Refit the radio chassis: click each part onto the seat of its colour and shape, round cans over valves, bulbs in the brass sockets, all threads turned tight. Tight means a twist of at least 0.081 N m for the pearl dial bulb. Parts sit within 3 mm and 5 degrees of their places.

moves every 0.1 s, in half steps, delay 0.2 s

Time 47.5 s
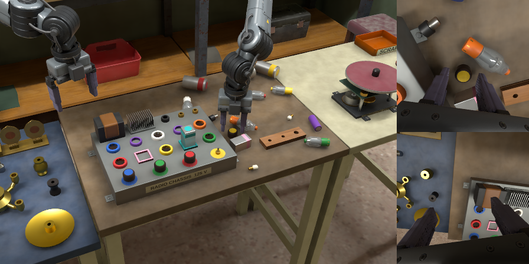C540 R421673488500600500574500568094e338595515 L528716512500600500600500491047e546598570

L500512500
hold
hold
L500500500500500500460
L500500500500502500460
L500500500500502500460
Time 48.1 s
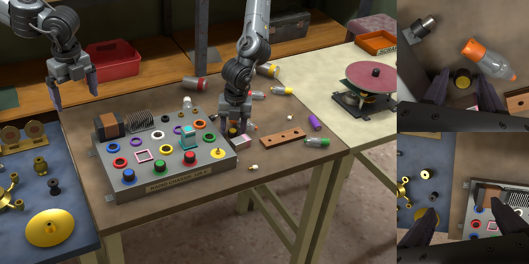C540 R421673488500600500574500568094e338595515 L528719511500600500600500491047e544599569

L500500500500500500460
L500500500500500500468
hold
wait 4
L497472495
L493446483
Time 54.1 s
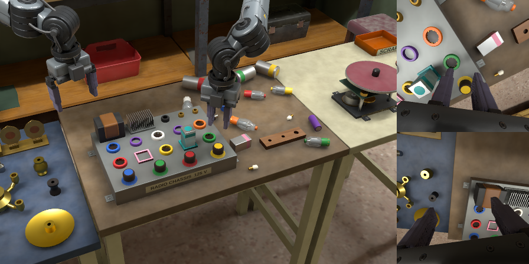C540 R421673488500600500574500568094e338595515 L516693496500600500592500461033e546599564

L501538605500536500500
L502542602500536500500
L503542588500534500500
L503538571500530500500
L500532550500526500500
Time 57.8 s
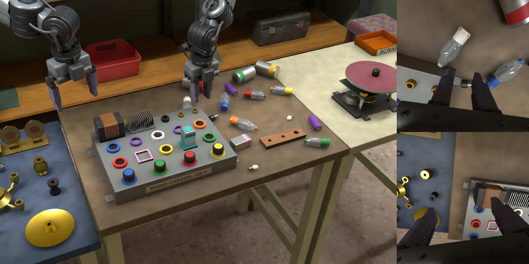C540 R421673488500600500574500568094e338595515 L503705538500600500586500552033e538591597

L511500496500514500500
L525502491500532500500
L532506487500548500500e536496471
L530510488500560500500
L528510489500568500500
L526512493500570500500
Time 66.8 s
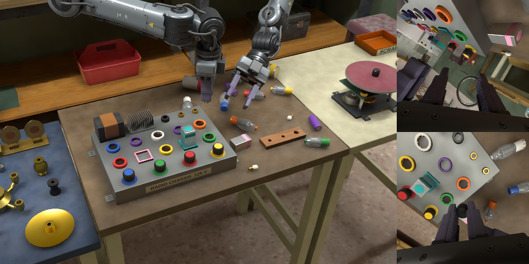C540 R502683507500600499505501600019e415612518 L528686505459548422587546482049e582596604

R414544522501458502500 L500520488551466524500
R426542520502460499500 L502522487550464522500
R441538513502466499500 L500522488549462520500
R459534510500474500500 L502520487547458517500
R478530506500480500500 L503520489546456515500
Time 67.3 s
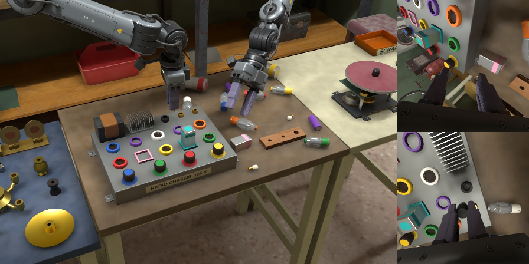C540 R480695512500600500467500594019e399606504 L528692502468573440571561536049e579599601

R490520503500488500500 L501520490543454514500
L503520489541450511500
L501520490542448508500
L498520489539448508500
R501500497 L501520490537448504500e442526464
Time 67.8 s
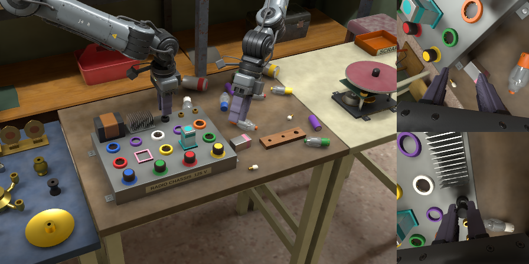C540 R477699513500600500458500591019e398605500 L529698499480591463535542584049e566607595

L502518492535446501500
L501518490533444497500
L499520491532444495500
L500518493528446493500
L503516494523448491500
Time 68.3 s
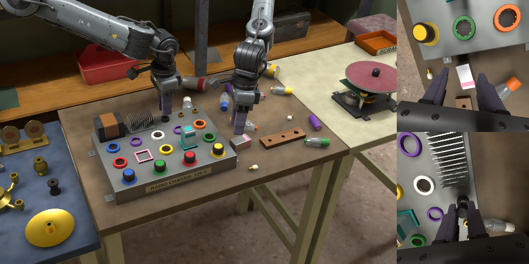C540 R477699513500600500458500591019e398605500 L529703497493599488484511598049e549612584

L501514495517456493500
L499512498509466495500
L500510500503478498500
hold
hold
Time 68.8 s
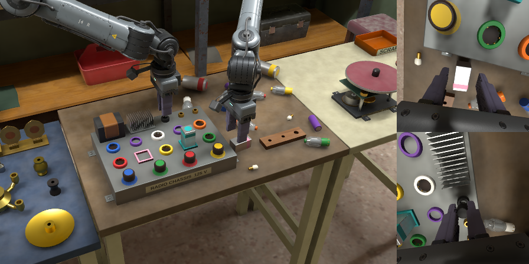C540 R477699513500600500458500591019e398605500 L529707496500600500449500586049e543614576

hold
hold
R501502502
R501504502
R500508500
R500512500
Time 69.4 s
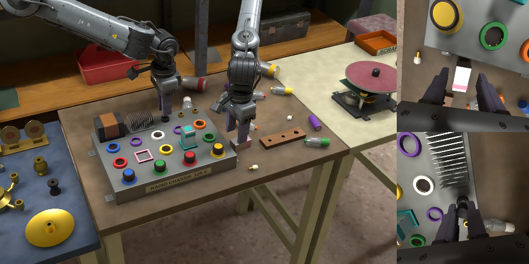C540 R477700513500600500458500591019e399605500 L529707496500600500449500586049e543614576

R500518500
R500522500
R500514500
R501508502
hold
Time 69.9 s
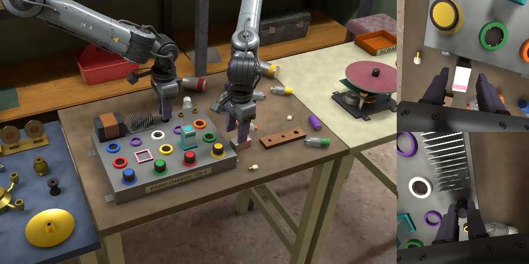C540 R477703513500600499458501591019e400605499 L529707495500600500449500586049e543614576

hold
R501518502 L500514500
R501528502 L500530500e503500485
R501532502 L503538501e502502480
L505538501e500502479
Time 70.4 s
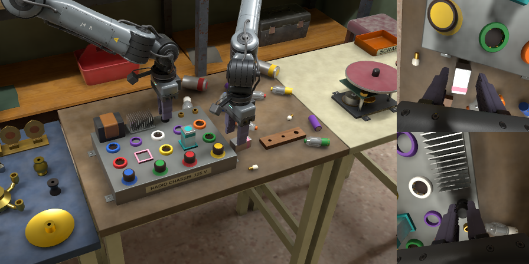C540 R477703513500600499458500591019e400605499 L528711495500600500449500586049e543613574

R504500502 L504496502e501500502
hold
hold
hold
hold
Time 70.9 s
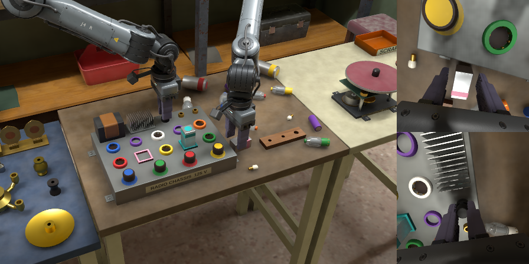C540 R477703513500600499458501591019e400605499 L529713495500600500449500586049e543614573

L501522502
R505498501503500501500 L500542500
L500530500
hold
R505498504502500499500
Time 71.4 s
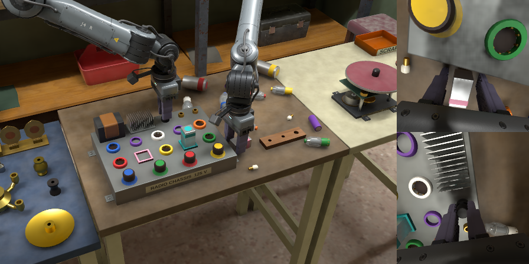C540 R477703513500600499458500591019e400605499 L528718495500600500449500586049e542614570

hold
L502500499500500500460
L501502502500500500460
L501500502500500500460
L501500502
hold
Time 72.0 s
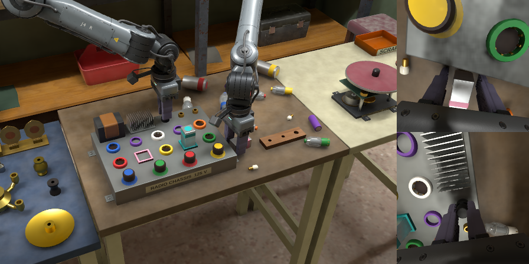C540 R477703513500600499458501591019e400605499 L529718496500600500449500586049e542614570

L502500499500500500460
L500500500500500500490
L501500502500500500490
L501500502500500500490
hold
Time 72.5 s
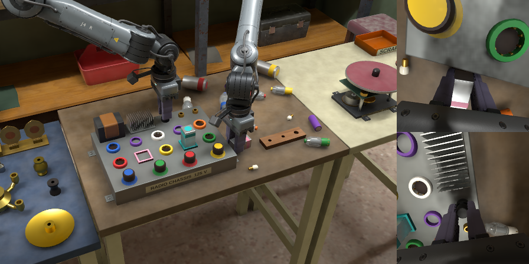C540 R477703513500600499458500591019e400605499 L528718496500600500449500586030e542614570

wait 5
R505498501502498499531 L501470502
L502444503500504500500
L502448508497518499500
L502462508494534501500
L502468508484548505500
L501470506476556507500e541492550
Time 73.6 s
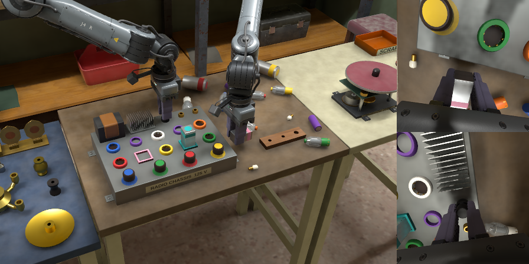C540 R477703513500600500458500591020e400605499 L528709496500600498457502590030e545613578

R499500503 L498472508472560507500e551488549
R498496501 L498474508471560505500e557484543
R500486500 L497478506467558503500
R502476499500502500500 L495480507465556499500
R507470500501506502500 L497480506463554496500
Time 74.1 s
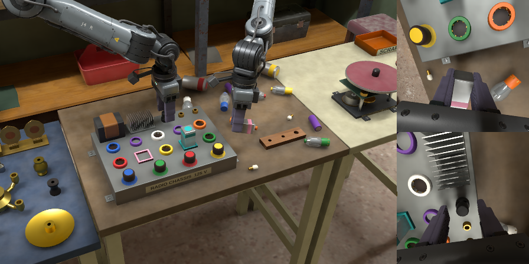C540 R477702513500600500458500591050e400605499 L528700498488597477510524596030e560609591

R513466499501512502500 L499480505459552493500
R522464499500518500500 L499480505457550490500
R529464497500524500500 L497480506458550487500
R537464497500530500500 L496480505457548486500
R546464496500532500500 L499480505453544483500
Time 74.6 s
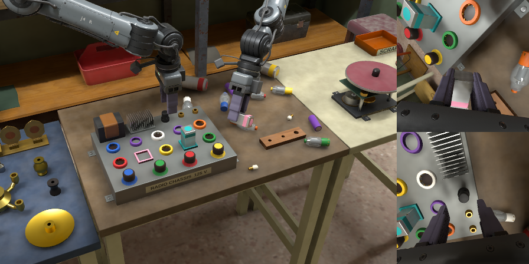C540 R481693513500600501468499595050e400607507 L527695500476584451556553563030e575602598

R550466494500534500500 L499482505451542480500
R551470496498536501500 L497482506450540478500
R554470494498536501500 L498482504449536476500
R556472493500534500500 L498482504449532476500e512494497
R554476494500532500500 L496482505447530475500
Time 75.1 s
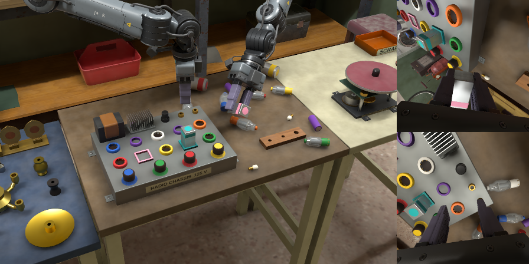C540 R495683512500600500500500600050e410611519 L526690502464562430583556507030e582598601

R553478492500532500500 L498482504445526472500
R552480491499532498500 L493480504444522470500
R549484493500528500500 L493480504443518473500
R544486493500524500500 L496482500445514476500
R540488493500520500500 L496484498450510481500
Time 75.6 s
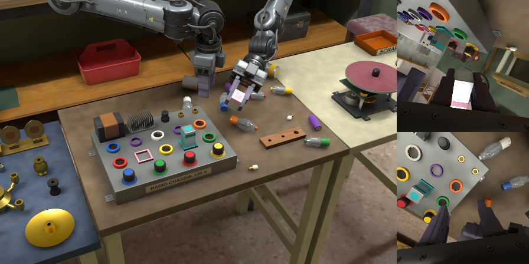C540 R509677510500600500532499595050e423613521 L525684503457531415590523463030e580600599

R534492492500516500500 L493486495459504493500
R533494490499510498500 L492490493472500507500
R531500489 L495494496484500509500
R531504486
R528504488500500500500
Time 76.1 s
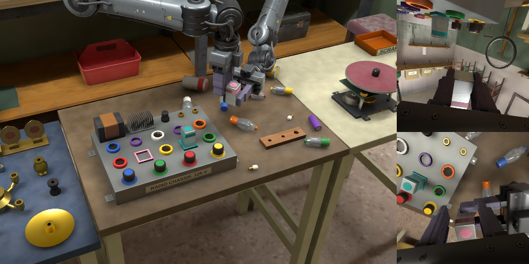C540 R520675507501600500545499589050e432613520 L524681502454501411589500454030e571605594

R520502491500500500460
R510502494500500500460
R503500498500500500460
hold
hold
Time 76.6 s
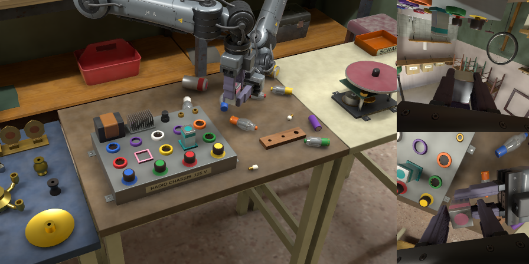C540 R525676505500600500546499589050e437613518 L524681502454500411589500454030e571605594

R500500500500500500460
R501500502
hold
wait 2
L499500498500500500515
hold
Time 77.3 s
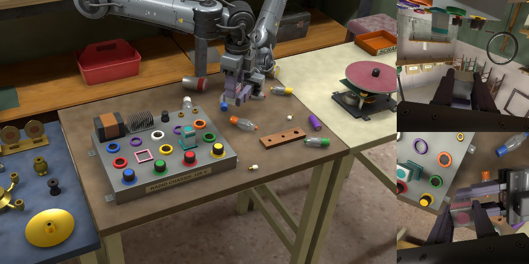C540 R525676504500600500546500589035e437613518 L524681503454500411589500454030e571605594

hold
hold
L499500498
hold
L505500509502500499500
L515502526503500498500
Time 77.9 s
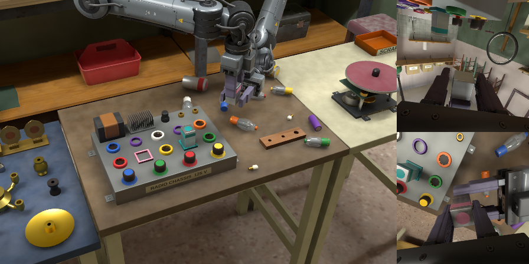C540 R525676505500600500546499589035e437613518 L524681502454500411589500454045e571605594

R491500492500504500500 L521504536512500493500
R475502477500510500500 L523504535525500488500
R450506462500518500500 L528506532538498485500
R424510452500526500500 L533508534549498481500
R402512446500530500500 L534508538555498480500
